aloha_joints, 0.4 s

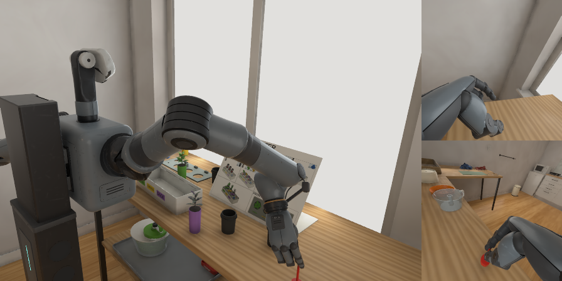R joints 37 130 -69 110 -99 75 -17, 282 -626 95, 26 -31 -91, -87 -48 -9, 0, tips 16 35 124, 24 51 125, 6 44 70, -13 41 62. L joints -52 50 27 135 10 -52 128, 392 548 106, 74 -9 -67, -8 -100 5, 29, tips 17 -15 123, 26 -77 125, 6 -44 75, -13 -40 67. Torso joints 576. Camera -349 -885 616, 71 65 -29, 68 -73 3
[-0.915, 0.873, 0.475, 2.360, 0.175, -0.915, 2.234, 0.30, 0.017, -0.015, 0.123, 0.026, -0.077, 0.125, 0.006, -0.044, 0.075, -0.013, -0.040, 0.067, 0.637, 2.263, -1.209, 1.923, -1.722, 1.316, -0.289, 0.00, 0.016, 0.035, 0.124, 0.024, 0.051, 0.125, 0.006, 0.044, 0.070, -0.013, 0.041, 0.062, 0.576]

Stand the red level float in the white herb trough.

[-0.915, 0.873, 0.475, 2.359, 0.175, -0.914, 2.233, 0.30, 0.017, -0.015, 0.124, 0.027, -0.078, 0.125, 0.006, -0.044, 0.074, -0.013, -0.040, 0.067, 0.653, 2.307, -1.152, 2.068, -1.736, 1.340, -0.269, 0.01, 0.018, 0.040, 0.123, 0.024, 0.046, 0.123, 0.006, 0.044, 0.070, -0.013, 0.041, 0.062, 0.576]
